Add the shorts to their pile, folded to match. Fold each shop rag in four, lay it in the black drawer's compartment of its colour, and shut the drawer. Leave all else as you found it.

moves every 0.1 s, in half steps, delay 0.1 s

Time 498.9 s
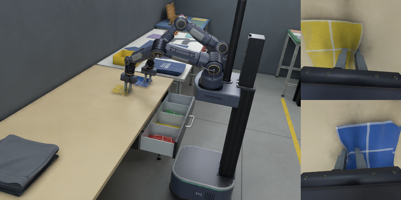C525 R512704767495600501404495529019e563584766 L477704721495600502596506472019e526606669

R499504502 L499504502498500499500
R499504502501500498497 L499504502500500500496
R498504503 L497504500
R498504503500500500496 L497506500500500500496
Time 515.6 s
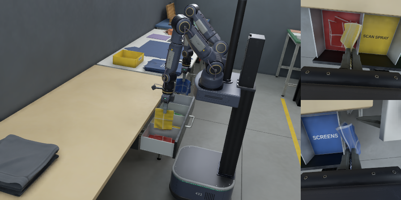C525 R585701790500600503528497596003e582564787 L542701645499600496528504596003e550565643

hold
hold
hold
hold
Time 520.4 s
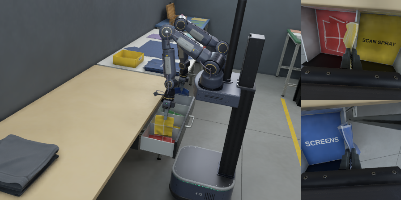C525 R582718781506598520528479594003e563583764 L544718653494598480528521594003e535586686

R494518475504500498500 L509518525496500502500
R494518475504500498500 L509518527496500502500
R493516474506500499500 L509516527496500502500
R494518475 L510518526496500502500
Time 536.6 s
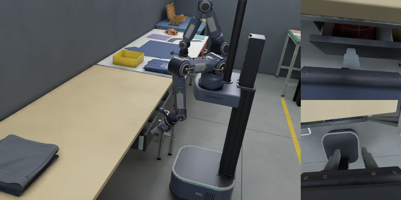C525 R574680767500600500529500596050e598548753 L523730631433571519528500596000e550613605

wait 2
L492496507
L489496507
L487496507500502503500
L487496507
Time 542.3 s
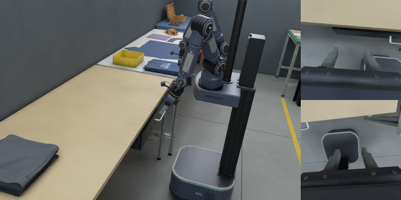C525 R574680767500600500529500596050e598548753 L535690626459590512529500596060e574560619

done
